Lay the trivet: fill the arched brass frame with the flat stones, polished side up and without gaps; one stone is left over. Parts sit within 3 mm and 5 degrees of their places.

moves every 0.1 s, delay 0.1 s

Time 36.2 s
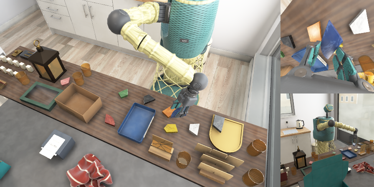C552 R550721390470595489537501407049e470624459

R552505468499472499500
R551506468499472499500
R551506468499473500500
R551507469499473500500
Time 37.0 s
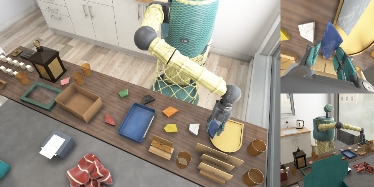C552 R594728365486595471592501460049e502637443

R513508490499493500500
R506507494499496500500
R501505497
R499504499
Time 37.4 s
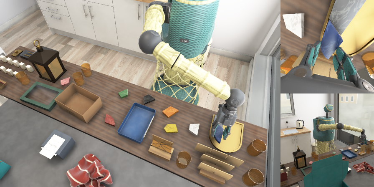C552 R600732362490594469596501471049e508641441

R499503500
hold
R499500500
R499500500
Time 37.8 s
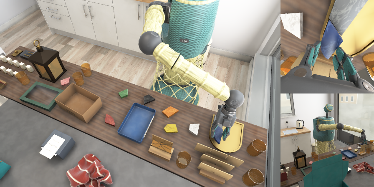C552 R599733362490594469596501471049e508642441

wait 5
R500499501
hold
hold
hold
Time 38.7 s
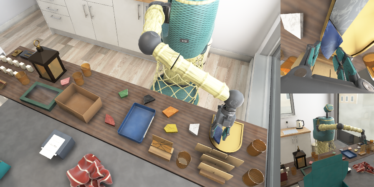C552 R599733362490594469596501471049e507642441

R499500500501500499500
hold
R499501501501501499500
R500502501
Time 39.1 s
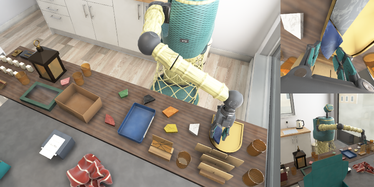C552 R599733362491595470596500470049e507643441

R500503500
R500504500
R500505501
R500505501
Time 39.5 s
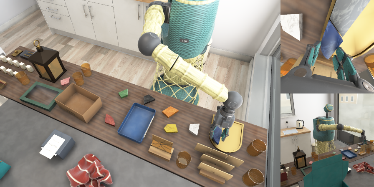C552 R598735362491595470595500470049e507644441

R500505501
R500505501
R500504501
hold
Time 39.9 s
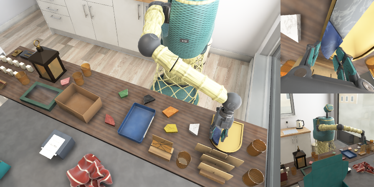C552 R598738362491595470595500470049e507645441

R500501500
R500502500
R500503500
R499504500
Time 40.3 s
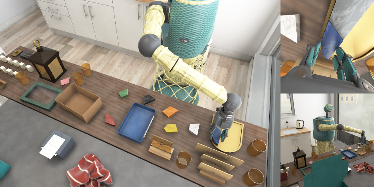C552 R599739362491595470595500470049e507646441

R499502500
hold
hold
hold
R500499500
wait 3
R500500500500500500510
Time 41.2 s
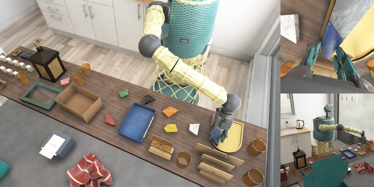C552 R599740362491595470595500470049e507646441

R500500500500500500509
hold
hold
hold
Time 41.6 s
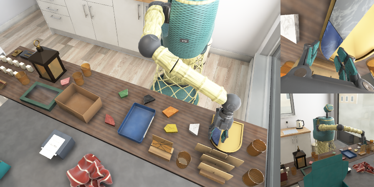C552 R599740362491595470595500470058e507647441

hold
R499494501
R498487502500500500513
R494480504500501500500
R488477508500502500500
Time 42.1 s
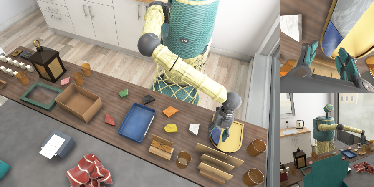C552 R598736362491595470595500469071e506645441

R476480515500504499500
R464486522500506497500
R455490527499507496500
R451491530499508496500
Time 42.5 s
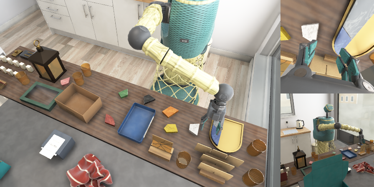C552 R585728370491595470593497463071e494637445

R449492532500508495500
R449492531500508494500
R448494531500509494500e442497532
R448495532500509495500e444499535
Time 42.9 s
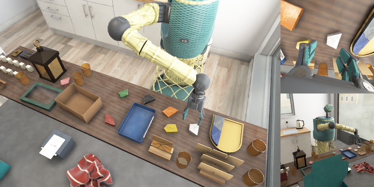C552 R563724383496595469587488452071e469631456

R449496532500509495500e448499537
R449497532500509496500e450499540
R448498532500509498500e454499541
R448499532501509499500e458500541
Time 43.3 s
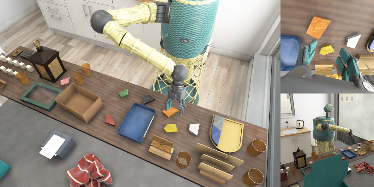C552 R540723396498595468579482441071e445631472

R448500532501509500500e461500542
R448501532501509501500e467500541
R448502531502510503500e470501540
R448503531503510504500e473503539
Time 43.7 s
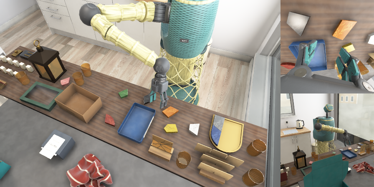C552 R516723410494595469570482431071e427631490

R448505532504510505500e474504539
R447505533504511506500
R447506532504511506500
R448507532505510505500
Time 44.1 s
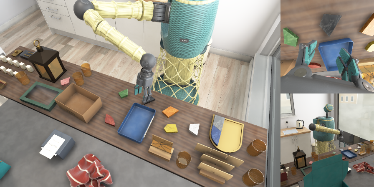C552 R493724423483595475559490420071e415633508

R448508531505510504500e480511541
R450509531504510504500e481514541
R456511527503509503500e485514536
R465511522503507502500e488513530
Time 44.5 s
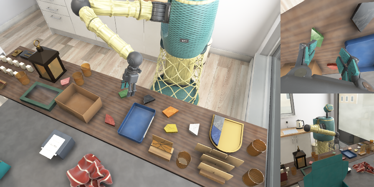C552 R470728436475595484548498412071e406637526

R477511514502505502500
R487512508
R494511503
R498507501500501500500
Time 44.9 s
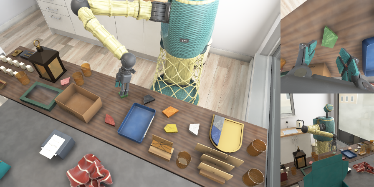C552 R461733442473595487543500409071e402642536

R500503501
R500502501
R500501500
hold
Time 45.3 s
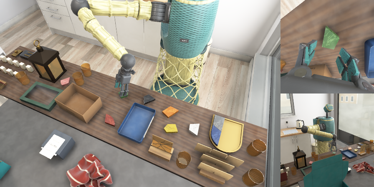C552 R461735442473595487542500409071e401643536

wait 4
R501500500
hold
hold
R501499500
hold
R501500500500500500487
R501505499
R500510499
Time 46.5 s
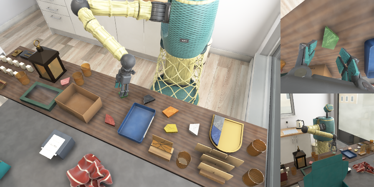C552 R461735442473595487542500409068e402642536

R500512499
R500510500
R500507500
R501504500
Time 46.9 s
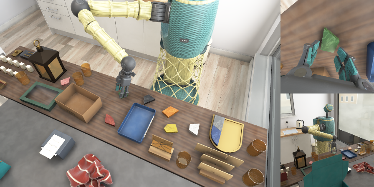C552 R461740442473595488542500409058e402644534

hold
hold
R500500500500500500460
R500500500500500500460
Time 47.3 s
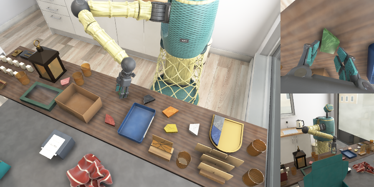C552 R461741442473595487542500409058e402644534

R500500500500500500460
R501499500500500500460
R501499500500500500490
R501499500500500500490
R500499500500500500490
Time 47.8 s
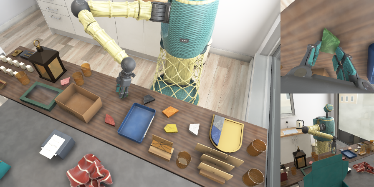C552 R461741442473595487542500409046e402644534

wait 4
R501493500
R503485500500501501500
R508478498500503501500
R515475494500506500500e506489488
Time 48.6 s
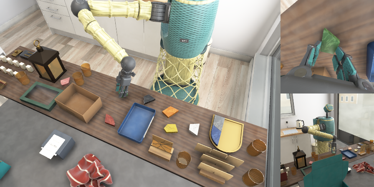C552 R461738442472595488541500409046e402643534

R527480490501511500500e512487470
R539486486500516500500
R549489481500520500500
R556489480500522500500
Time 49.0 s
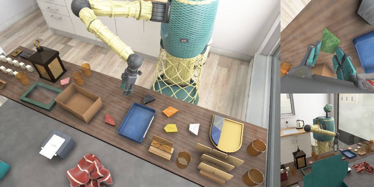C552 R472730438471595492526500403046e408636522

R558489479500523500500
R558490479500524499500e539489443
R558491479500524499500e540493447
R558493479500524499500e542494450
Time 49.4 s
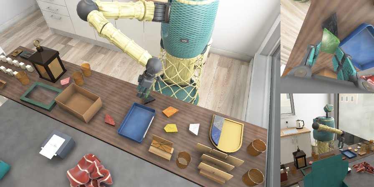C552 R498725429469595503490500400046e425628495

R558493478500524500500e543495454
R558494478500524500500
R558495478499524499500
R558496479499524499500
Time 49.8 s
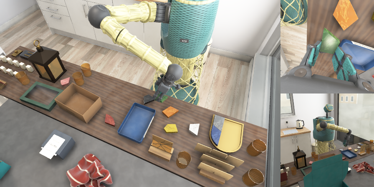C552 R524722420472595515455501411046e445626474

R558497479499523500500
R559498478499524500500
R559499478500524499500e543508472
R558500478499524499500e542510475
